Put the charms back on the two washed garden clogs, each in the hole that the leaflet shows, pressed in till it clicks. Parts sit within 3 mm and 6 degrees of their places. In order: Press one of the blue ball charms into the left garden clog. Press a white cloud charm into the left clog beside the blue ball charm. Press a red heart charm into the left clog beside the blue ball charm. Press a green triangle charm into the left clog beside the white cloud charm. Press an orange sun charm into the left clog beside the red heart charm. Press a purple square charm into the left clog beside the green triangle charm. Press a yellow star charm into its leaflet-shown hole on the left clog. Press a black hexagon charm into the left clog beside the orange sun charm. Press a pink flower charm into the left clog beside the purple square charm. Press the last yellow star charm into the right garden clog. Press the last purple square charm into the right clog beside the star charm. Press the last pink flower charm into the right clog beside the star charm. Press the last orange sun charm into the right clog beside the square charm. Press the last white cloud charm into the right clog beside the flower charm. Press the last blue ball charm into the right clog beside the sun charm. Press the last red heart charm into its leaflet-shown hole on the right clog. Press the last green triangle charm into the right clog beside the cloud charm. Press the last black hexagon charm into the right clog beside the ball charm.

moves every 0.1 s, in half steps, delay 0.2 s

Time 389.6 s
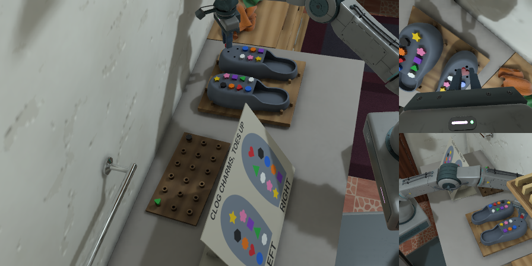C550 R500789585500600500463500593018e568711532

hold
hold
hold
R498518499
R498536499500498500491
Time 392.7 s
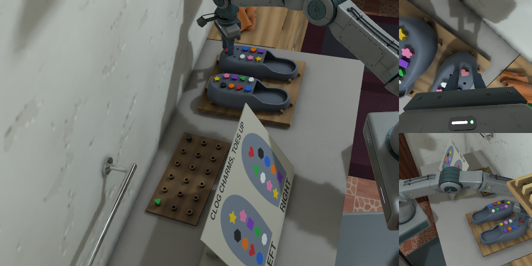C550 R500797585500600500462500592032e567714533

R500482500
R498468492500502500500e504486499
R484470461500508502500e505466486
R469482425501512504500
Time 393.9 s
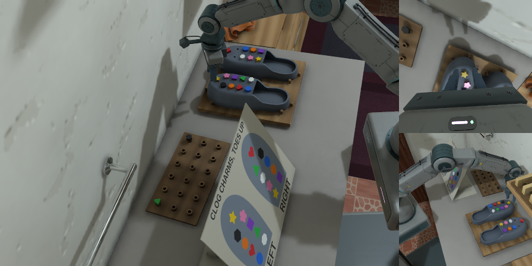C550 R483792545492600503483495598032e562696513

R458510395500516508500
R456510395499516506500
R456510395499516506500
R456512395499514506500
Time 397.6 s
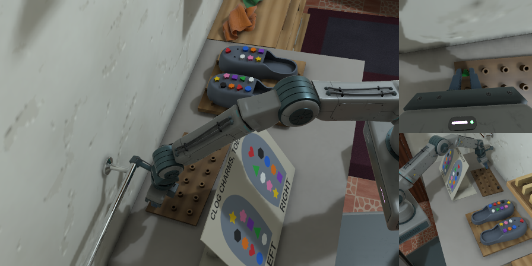C550 R442812445472596511535500594018e538718451

R526474574
R534480599500498500500
R539480602
R541480599
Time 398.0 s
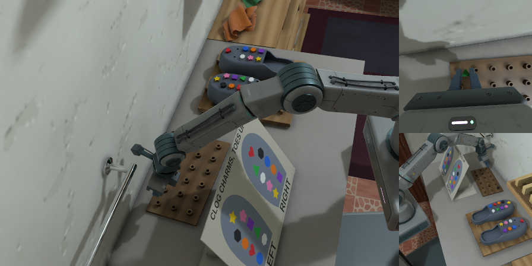C550 R446805455472595510535500594018e541708460

R541480601
R543480601
R547480600500498500500
R546480598
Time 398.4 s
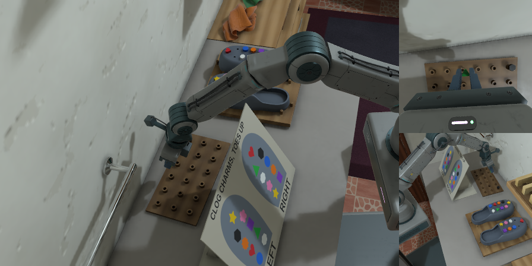C550 R454801476472595510534500594018e547697472

R547480600
R546482598500498498500
R548482597
R548484597
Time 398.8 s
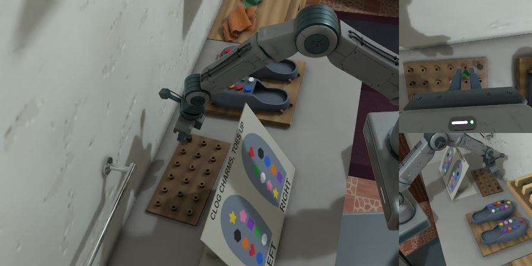C550 R464797497472595510533500594018e554690484

R550482597
R551484599
R550484597500498500500
R550486597
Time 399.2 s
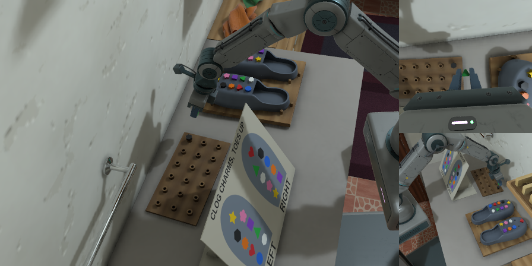C550 R474793517472596509532500595018e562685496

R550486597
R551488599
R551490599
R551492599500498500500
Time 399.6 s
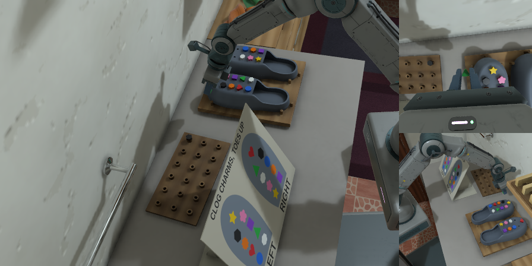C550 R485790538472596509531500595018e570683508

R550494597
R550496597e540514556
R548496595
R541498585
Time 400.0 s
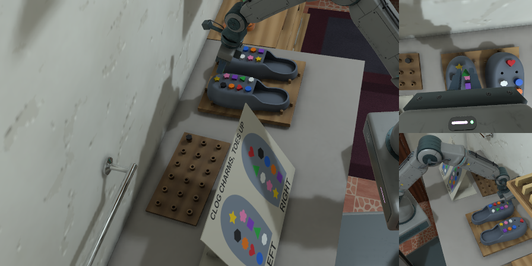C550 R495789559472596509531500595018e578685519

R531500567500498500500
R521500544
R513500528
R505500513
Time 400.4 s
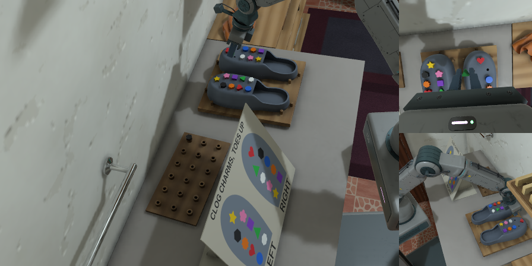C550 R503788575472596508530500595018e583688527

hold
hold
hold
hold
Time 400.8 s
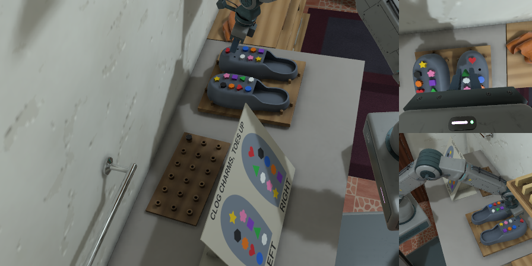C550 R504789578472596508530500595018e584689527

R500516500
R500532500500500500491
R498536500500500500491
R500530500500500500491
R500530500
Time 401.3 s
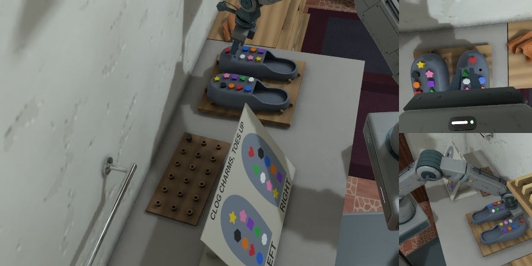C550 R504793578472596508530500595018e582691529

R500534500
R500532500
R500538500
hold
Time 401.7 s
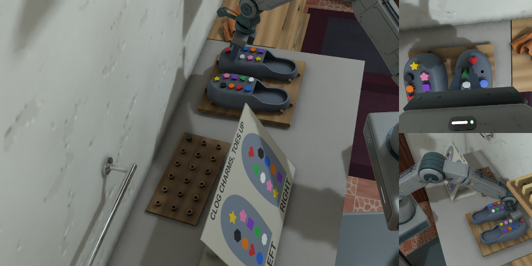C550 R504796578471595509530500595018e582692530

R502534500
R502514500
R502496500
R502492500
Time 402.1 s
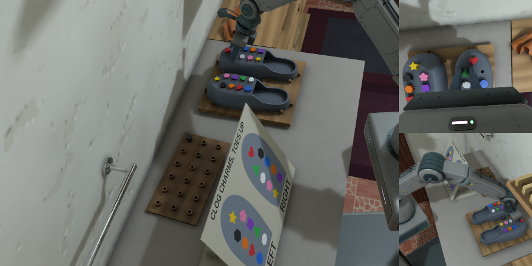C550 R504797578471595509530500595018e582692529

R500490500
hold
hold
hold
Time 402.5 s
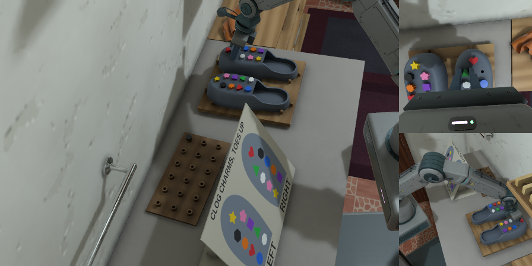C550 R504796578472596508530500595018e582692529

R502502500
R502506501502500500514
hold
hold
hold
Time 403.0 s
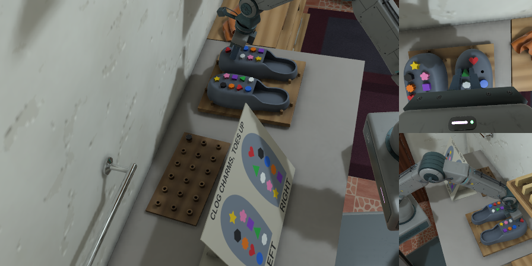C550 R504796578472596509530500595032e582692529

R500498500
R500484500
R499468494
R483464465497500497500
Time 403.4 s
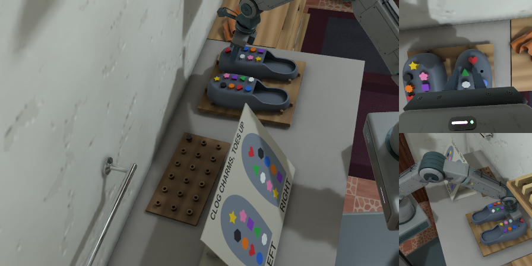C550 R504795578472596509530500595032e582691529

R465474432496500493500
R452486413498502490500
R450494405497502488500
R452502405495502489500
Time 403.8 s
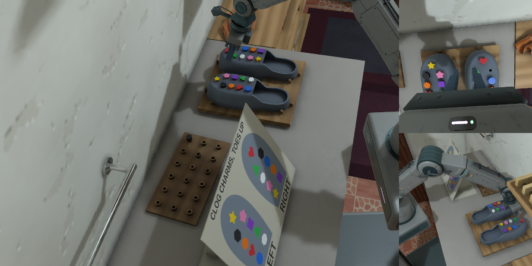C550 R498790566476597508530500595032e578688521

R450506405496502491500
R450512405496502491500
R450516403496502491500
R450520405498502490500
